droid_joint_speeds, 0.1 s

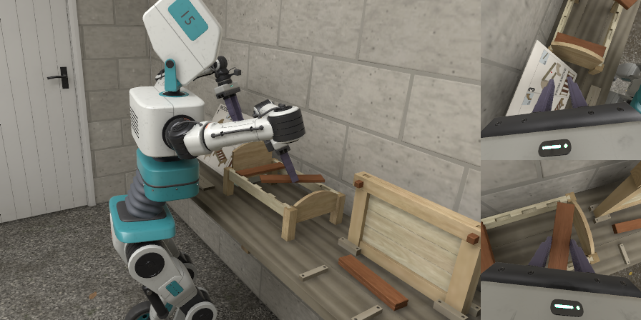R joints 116 47 -106 129 -101 85 98, 443 -202 182, 42 -13 -90, -28 -96 1, 47. L joints 107 71 -79 123 -72 84 4, 405 223 268, 27 -32 -91, -78 -62 -1, 34. Torso joints 315. Base. Camera -247 -1327 731, 37 86 -36, 92 -38 4

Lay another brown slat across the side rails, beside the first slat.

[-0.22, -0.49, 0.12, -0.12, -0.14, -0.24, -0.19, 0.71, 0.00, 0.00, 0.00, 0.00, 0.00, 0.00, 0.01, 0.74, 0.000, 0.000, 0.000, 0.00]
